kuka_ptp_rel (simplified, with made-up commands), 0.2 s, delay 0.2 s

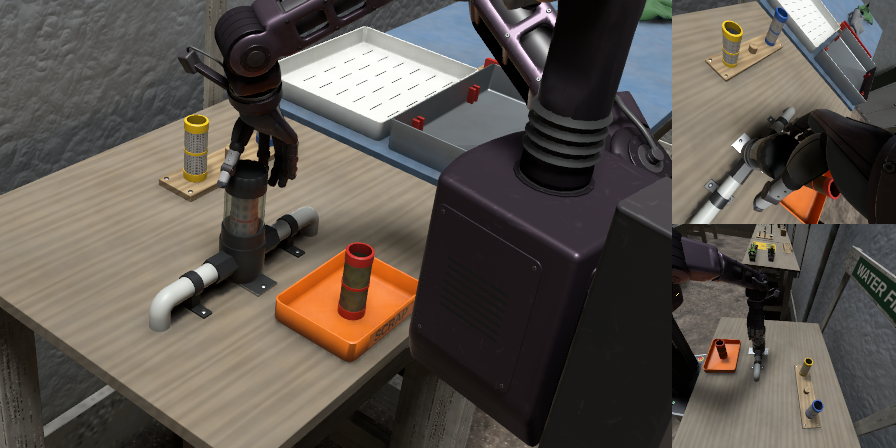R joints 123 10 -129 95 113 -74 144, 486 -25 155, -8 33 -94, 22 -91 -34, 81, tips 12 -11 103, 18 88 105, 4 90 105, -11 90 102, -24 87 86. Torso joints 608. Camera -293 624 765, 57 -61 -55, -67 -73 11

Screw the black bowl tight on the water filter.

PTP_REL {A1 0.84, A2 0.27, A3 0.61, A4 -0.28, A5 0.70, A6 -1.07, A7 -0.65}
